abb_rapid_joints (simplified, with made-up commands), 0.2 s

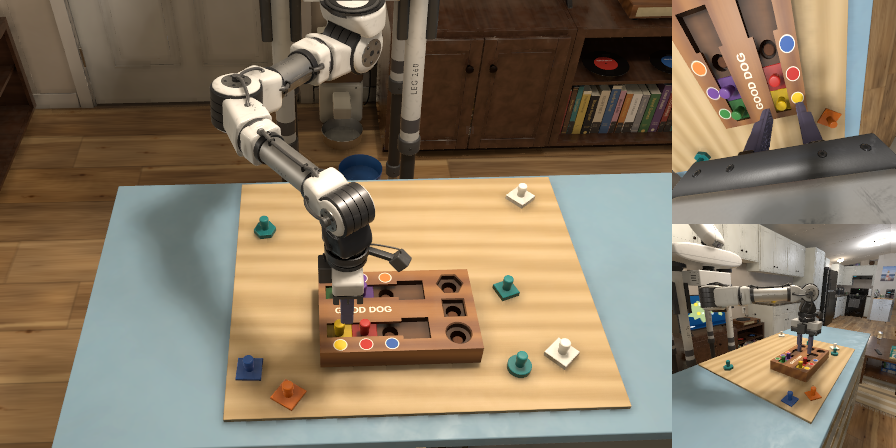R joints 43 99 -87 79 98 -94 -54, 834 -34 129, 0 1 -100, 100 0 0, 34. Torso joints 605. Base. Camera 1606 -74 1093, -71 2 -71, 3 100 0
MoveAbsJ [43.2,98.5,-87.3,78.8,98.1,-94.2,-53.8], v10, fine, tool0;
g_MoveTo 33.5;
Set_torso [604.8];
Set_base [0.0,0.0,0.0];

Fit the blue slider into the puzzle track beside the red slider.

MoveAbsJ [45.4,98.7,-87.3,74.1,97.9,-94.8,-59.6], v300, fine, tool0;
Set_torso [603.7];
Set_base [0.0,0.1,0.0];
